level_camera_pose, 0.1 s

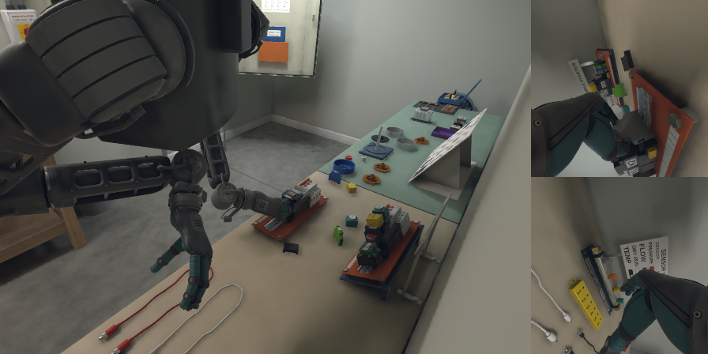R -163 473 393, -47 72 -51, 76 4 -64, 96, tips 15 -12 123, 21 106 124, 4 106 125, -13 107 122. L 78 621 842, 60 38 71, -77 2 64, 12, tips 16 -28 124, 16 -64 125, 7 -45 62, -10 -43 56. Base. Camera 687, 1 51 86, 100 -2 0
R459618348453572449576504436096t500500500i500500500m500500500r500500500 L519655461560538571423502564012t500500500i500500500m500500500r500500500 B500500500

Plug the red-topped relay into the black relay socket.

L520655461560537571423502564000t501494499i501506499
